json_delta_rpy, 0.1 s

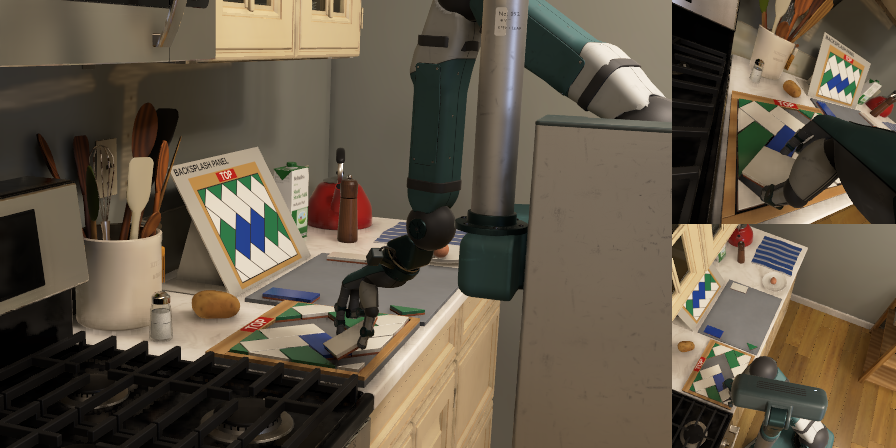R 193 435 65, -19 15 -97, 62 79 0, 33, tips 14 12 124, 15 75 125, 6 44 63. Base. Camera -1165 -19 540, 92 33 -20, 34 -94 3

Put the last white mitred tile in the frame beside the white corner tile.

{"arm": {"grip": 0.18}}
